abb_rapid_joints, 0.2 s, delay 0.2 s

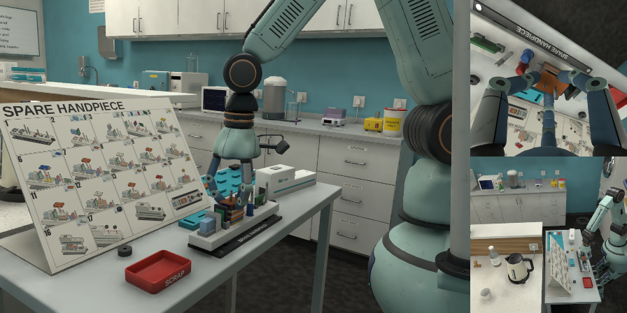R joints -31 11 125 -6 36 -54, 317 195 78, 1 1 -100, 2 100 1, 31, tips 0 -22 146, 21 12 146, -21 12 146. Torso joints 278. Base. Camera -75 800 327, 53 -82 -22, -83 -55 4
MoveAbsJ [-30.7,11.5,125.1,-6.3,36.0,-53.6], vmax, fine, tool0;
g_MoveTo 31.1;
Set_thumb [0.0,-22.3,145.9];
Set_index [20.6,12.2,146.2];
Set_middle [-20.9,12.5,146.2];
Set_torso [278.3];
Set_base [0.0,0.0,0.0];

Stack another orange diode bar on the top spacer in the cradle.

MoveAbsJ [-30.6,12.2,125.4,-6.4,34.9,-53.5], vmax, fine, tool0;
g_MoveTo 30.3;
Set_thumb [0.0,-23.2,145.9];
Set_index [21.5,12.4,146.2];
Set_middle [-22.1,13.6,146.3];
